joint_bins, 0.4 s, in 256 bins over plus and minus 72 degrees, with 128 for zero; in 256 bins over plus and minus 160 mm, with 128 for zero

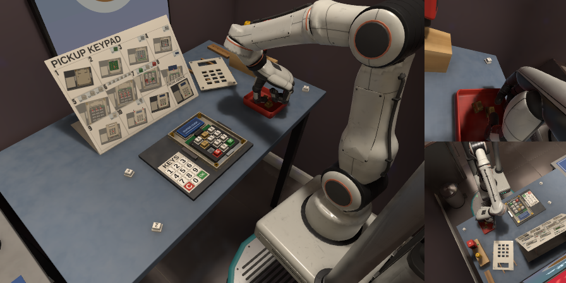R joints 2 6 114 -62 97 100, 461 -142 881, 0 1 -100, -50 -86 -1, 9, tips 24 45 154, 25 89 157, 9 61 104, -14 57 92, -31 56 82. Torso joints 380. Base. Camera -52 531 1542, 54 -43 -73, -61 -79 1

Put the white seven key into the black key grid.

129 123 127 125 130 118 17 128 128 128 128 128 128 128 128 128 128 128 129 128 127 130 128 128 128 128
